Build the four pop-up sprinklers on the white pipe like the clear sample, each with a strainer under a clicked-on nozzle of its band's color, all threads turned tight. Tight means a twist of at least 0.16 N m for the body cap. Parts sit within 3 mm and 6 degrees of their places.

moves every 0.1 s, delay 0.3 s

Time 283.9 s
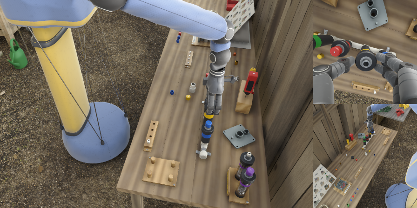C544 R558710461500600500488500401048t500465677i515536678m485535678e464572438

R499499501501551500500t500511497i500491498m500491498e499515498
R499499501500551500500t500512497i500491498
R499498501500551500500
R499498500501550500500
R498498500501550500500e500513500
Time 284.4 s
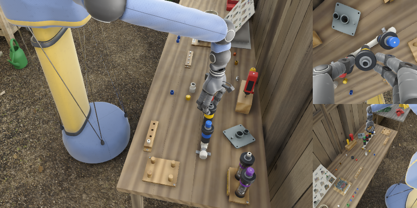C544 R558710461500600500414500448045t500465676i515534678m485533678e462579435

R498498501500549500500
R497498501500549500500
R497498501500549500500
R497498501500549500500e501510500
R497498501501549500500
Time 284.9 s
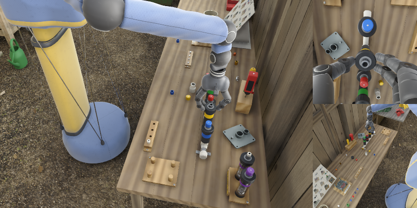C544 R559710461500600500407500537045t500465677i515533678m485532678e460585434

R497499501501548500500
R496499501501548500500
R496498501501549501500e501510501
R497499502501549501500e502509502
R497498502500549500500
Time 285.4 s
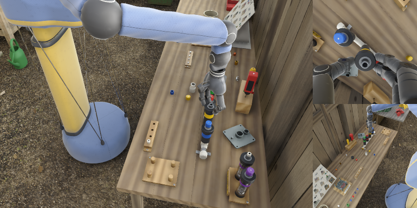C544 R559710461501600500464500593045t500465677i515533678m485532678e458589433

R497498503500549500500
R497499503501549500500
R497499503501549500500e500509501
R497498503501548500500
R498498504501548500500
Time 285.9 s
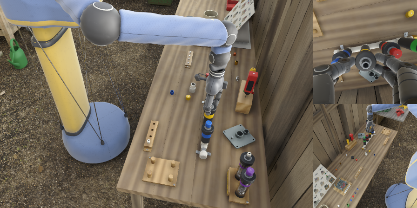C544 R558711460500600500560500580045t500466677i515533678m485533678e457596432

R498499504501548500500
R499498503501549500500e502509502
R499498503501549500500
R499498503500549500500
R499498503500549500500e501509502
